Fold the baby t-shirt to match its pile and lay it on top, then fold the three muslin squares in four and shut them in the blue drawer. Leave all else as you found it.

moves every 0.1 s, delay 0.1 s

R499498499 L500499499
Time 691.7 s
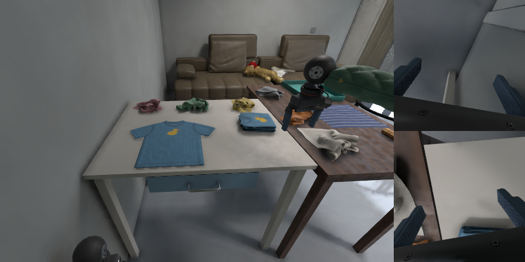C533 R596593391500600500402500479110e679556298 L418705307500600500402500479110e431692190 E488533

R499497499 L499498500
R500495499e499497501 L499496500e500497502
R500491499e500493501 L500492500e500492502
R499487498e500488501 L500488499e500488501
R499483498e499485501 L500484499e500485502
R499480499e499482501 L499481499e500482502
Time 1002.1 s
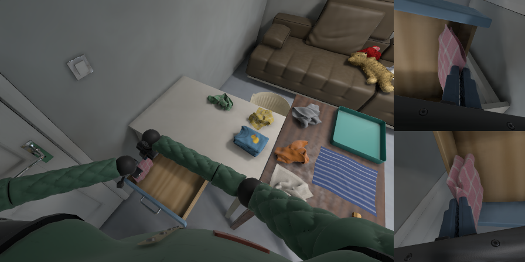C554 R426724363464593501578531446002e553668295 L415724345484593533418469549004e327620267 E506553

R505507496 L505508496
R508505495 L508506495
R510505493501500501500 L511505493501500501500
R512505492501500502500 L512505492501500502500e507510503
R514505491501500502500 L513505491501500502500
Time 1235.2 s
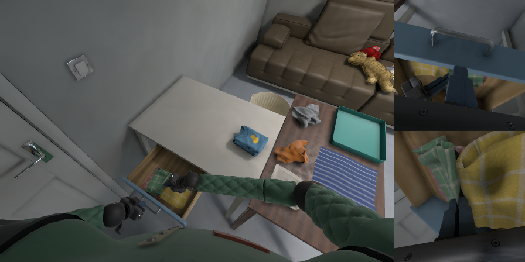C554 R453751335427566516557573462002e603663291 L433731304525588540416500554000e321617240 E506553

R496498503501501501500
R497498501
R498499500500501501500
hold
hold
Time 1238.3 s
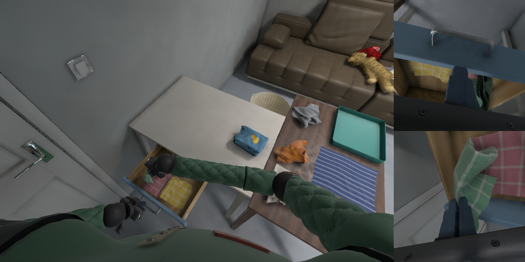C554 R435721345448582524569557456002e586663300 L433731304525588540416500554000e321617239 E506553

R484499509502502500500
R483499510502502500500
R482499510501502499500e475499508
R483499511501502499500e475497509
R484498510
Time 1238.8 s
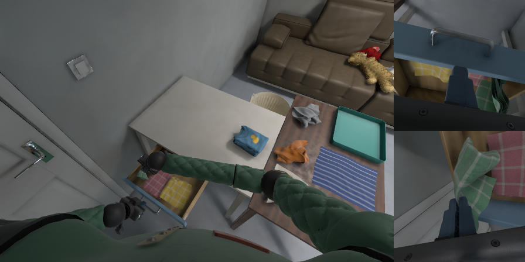C554 R426722351449582527569557455002e576663302 L433731304525588540416500554000e321617239 E506553

R487498508501501500500
R490499505
R494499502
R498499501
hold
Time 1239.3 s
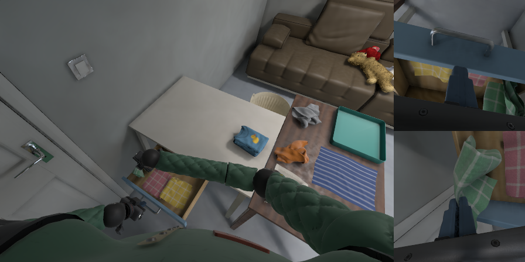C554 R420722355450582528568558455002e569663304 L433731304525588540416500554000e322617239 E506553

hold
hold
hold
hold
hold
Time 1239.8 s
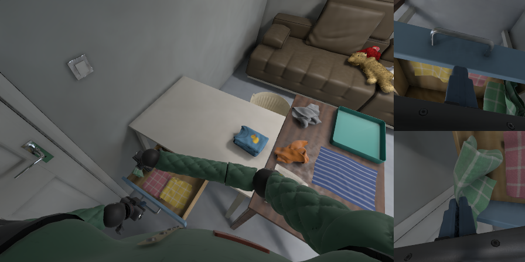C554 R420722355450582528568558455002e568663304 L433731304525588540416500554000e322617239 E506553

hold
hold
hold
R501498499
hold
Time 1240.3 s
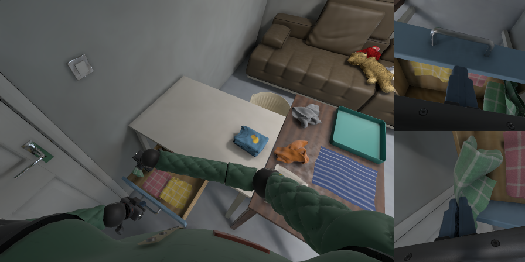C554 R420722355450582528568558455002e568663304 L433731304525588540416500554000e322617239 E506553

R502496498
R503492497499500500500
R506487495498500499500
R510483492498499499500e507494508
R513481490497499499500
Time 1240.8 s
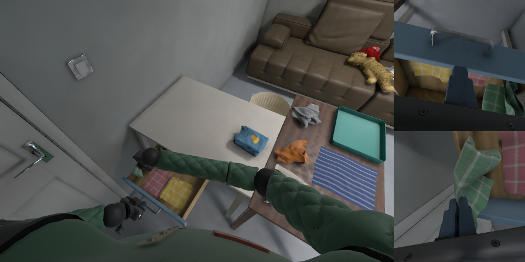C554 R421719353450583527569556454002e570662304 L433731304525588540416500554000e322617239 E506553

R515484490497499498500
R516489489497500498500
R519494487498500498500
R523498484498500497500
R527499482498499497500e520498498
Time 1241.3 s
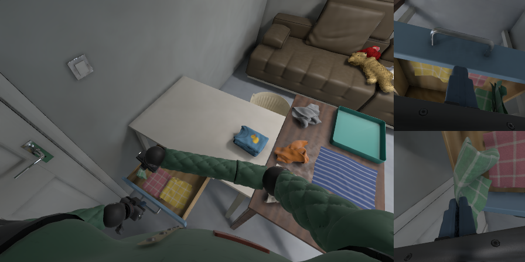C554 R431713347453586522571551452002e579661304 L433731304525588540416500554000e321617239 E506553

R531499480498500497500e524497498
R533498479498500497500
R535499477498500496500
R536499477498499496500
R535499478498500496500e526496494
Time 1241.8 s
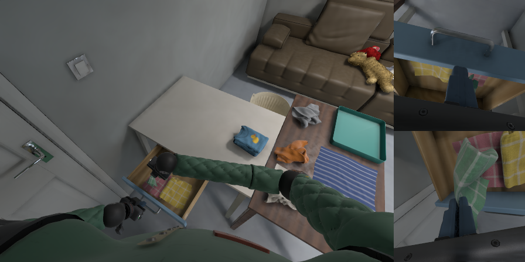C554 R448713336459589519574545450002e594660300 L433731304525588540416500554000e321617239 E506553

R533499478497500496500e525495495
R530499480497500496500e521495495
R527499483497500496500
R522500486498500497500
R518503487498499497500
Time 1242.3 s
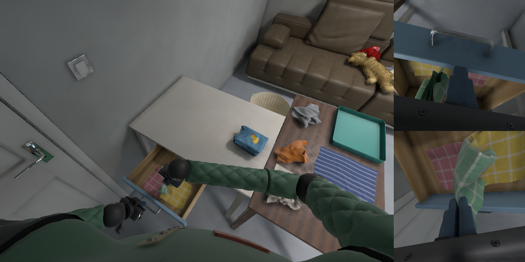C554 R463713327464592515577538449002e606659296 L433731304525588540416500554000e321617240 E506553

R517507489498499496500
R514509490498500496500
R512512491498500497500
R510513493498500497500e501499501
R506513496498500497500
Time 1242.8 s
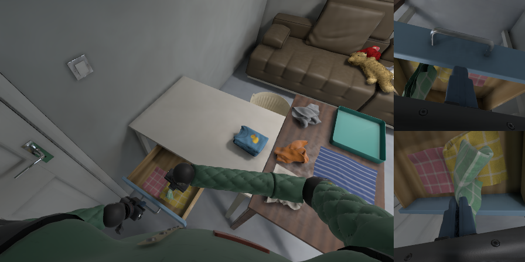C554 R469719322470595511579532448002e609659293 L433731304525588540416500554000e321617240 E506553

R502512499498500496500
R499511501498500496500
R496510502498500497500
R495510503498500497500
R495509503498500497500
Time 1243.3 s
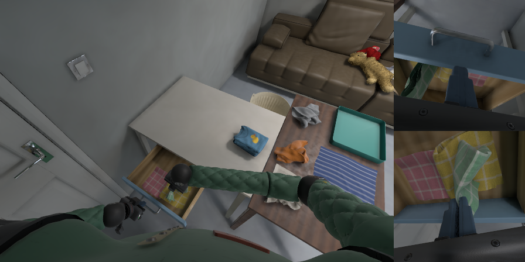C554 R469726323476597507581524447002e605660295 L433731304525588540416500554000e321617240 E506553

R495506503498500497500
R497502501
hold
hold
hold
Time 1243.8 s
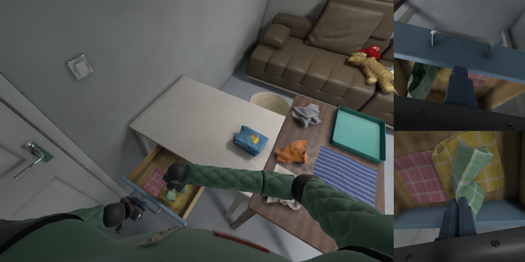C554 R467728324479598506582521446002e602660296 L433731304525588540416500554000e321617239 E506553

hold
R501499499
hold
R499499500
R497499501500500499500
R495499503499500498500
R492499504498499498500
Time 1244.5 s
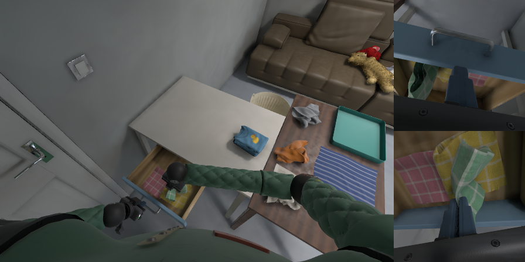C554 R466728325480598505582519446002e600660297 L433731304525588540416500554000e321617240 E506553

R489499506498499497500
R488500507498500496500e478498514
R487499508498500496500
R487500509498500496500
R487500508497500496500
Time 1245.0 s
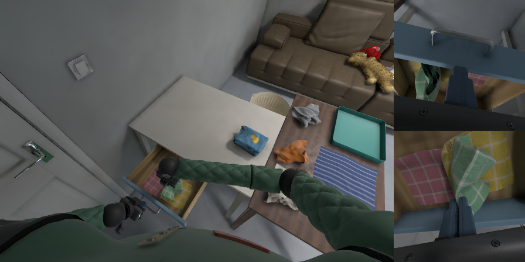C554 R459729329486599501583512446002e590659303 L433731304525588540416500554000e321617239 E506553

R488500507497500496500
R489500506498500496500
R490501506498500496500
R489501507497500495500
R489502507497500495500
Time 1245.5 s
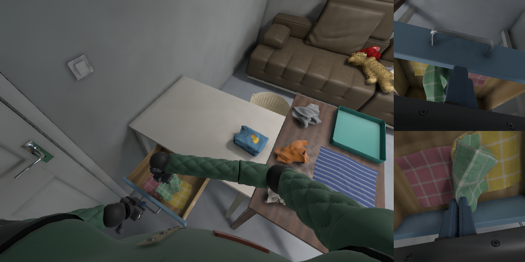C554 R453730333494600495584502446002e578659307 L433731304525588540416500554000e321617239 E506553

R489503506497500495500
R490504505497499495500
R490504506497499495500
R490505506497500495500
R490505506497500495500
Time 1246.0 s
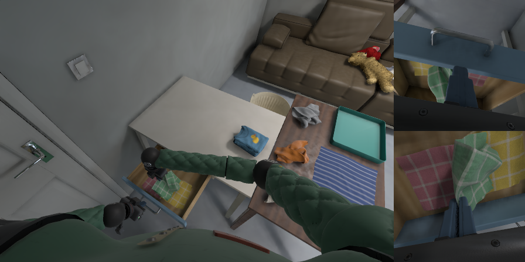C554 R448732336503599490584492447002e568658310 L433731304525588540416500554000e322617239 E506553

R491505506498500496500
R491505505498500496500
R491506505498500496500
R490507506498500496500
R491508506498500496500
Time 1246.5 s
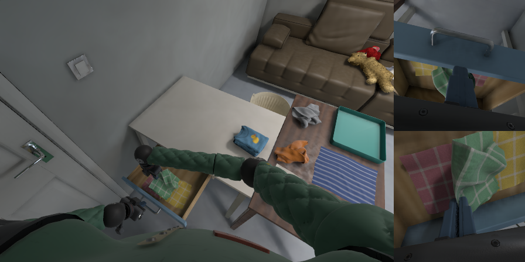C554 R442737340512598485583482447002e554656312 L433731304525588540416500554000e322617239 E506553

R493506504498500497500
R496503502499500498500
R499501501
hold
hold
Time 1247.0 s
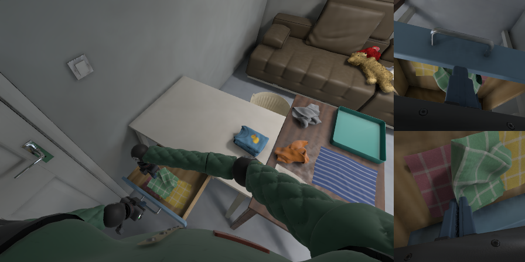C554 R440739342515597483582478448002e549655313 L434731304525588540416500554000e322617239 E506553

hold
R499500500
R496502501499500500500
R494504503
R492505504500499499500
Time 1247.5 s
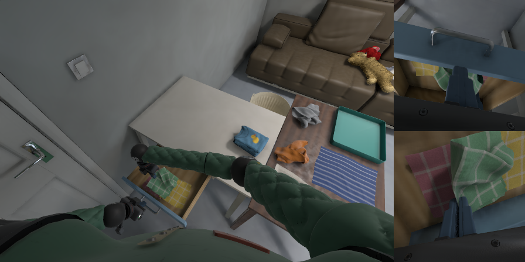C554 R438740342515597482582478448002e547655313 L434731304525588540416500554000e322617239 E506553

R491507505
R490507506500500499500
R490507506
R491507506
R491507505
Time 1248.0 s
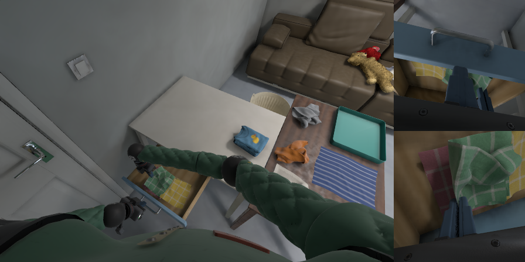C554 R433745346517597481582476448002e536653312 L434731304525588540416500554000e322617239 E506553

R492506505501500501500
R490506505501500502500
R491507506502500502500
R491507506502500503500
R491506505502500503500
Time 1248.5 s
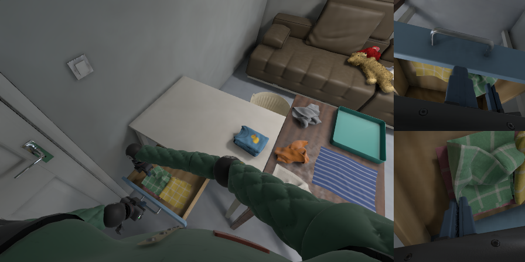C554 R428749349514598483583479448002e530652311 L434731304525588540416500554000e322617239 E506553

R492506504502500503500
R493504504502500503500e486493502
R496503503e489490505
R497501502501500502500e489491505
Re491495502
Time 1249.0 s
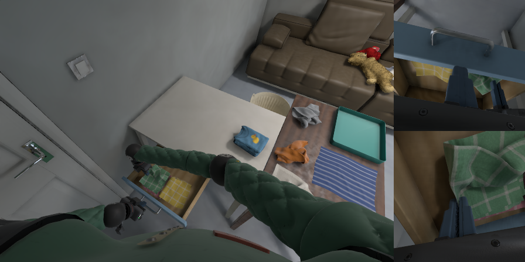C554 R424753352510598486583484447002e527650312 L434731304525588540416500554000e322617239 E506553

hold
hold
R500500500501500501500
R499502500
R498505501502500502500
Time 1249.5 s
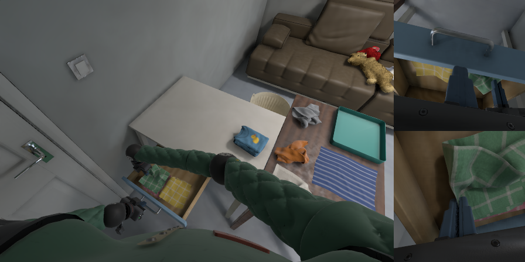C554 R424754352508599487584486447002e527650313 L434731304525588540416500554000e322618239 E506553

R497507501502500504500
R497507501502500504500
R498505501502501503510
R500502500501501501506
R501500499501500500500
